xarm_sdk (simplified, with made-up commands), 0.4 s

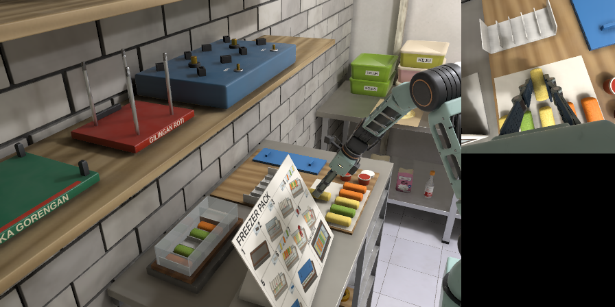R 510 -306 52, 49 -1 -87, 0 -100 1, 30. Base. Camera 169 881 825, 45 -77 -46, -87 -48 -5
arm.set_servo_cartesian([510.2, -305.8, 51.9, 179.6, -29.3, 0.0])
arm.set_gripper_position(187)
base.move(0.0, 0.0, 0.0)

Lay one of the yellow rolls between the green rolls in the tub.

arm.set_servo_cartesian([547.4, -283.3, 100.1, 179.5, -29.9, 1.0])
arm.set_gripper_position(0)
